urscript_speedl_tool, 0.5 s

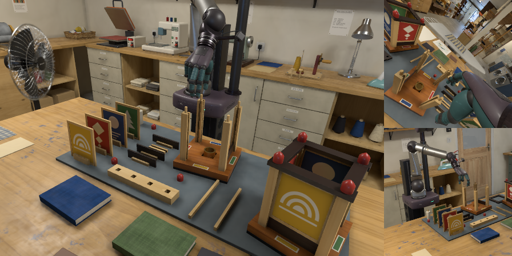R 41 256 819, -3 100 -2, -38 -3 -92, 82, tips 15 0 125, 24 95 126, 6 98 126, -10 40 66, -21 39 60. Base. Camera 493, 2 44 90, 100 -5 0

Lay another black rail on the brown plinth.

speedl(in_tool([-0.064, 0.017, 0.100, 0.02, 0.01, 0.09]), a=5)
rq_move(138)
set_thumb([0.000, 0.029, 0.000])
set_index([0.000, -0.028, 0.000])
set_middle([0.000, -0.037, 0.000])
set_ring([0.000, 0.000, 0.000])
set_little([0.000, 0.000, 0.000])
set_base([0.000, 0.000, 0.000])
